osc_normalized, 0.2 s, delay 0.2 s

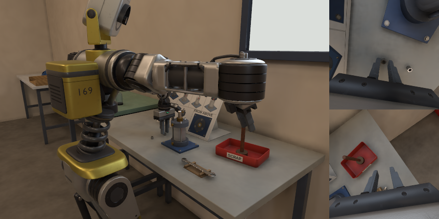R 361 -378 199, 37 -18 -91, -45 -89 0, 32. L 438 130 25, 0 0 -100, -100 -1 0, 22. Base. Camera -364 -765 473, 64 72 -26, 74 -67 -2

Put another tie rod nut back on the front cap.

[0.000, 0.000, 0.000, 0.000, 0.000, 0.000, 0.41, 0.000, 0.000, 0.000, 0.000, 0.000, 0.000, 0.61, 0.000, 0.000, 0.000]
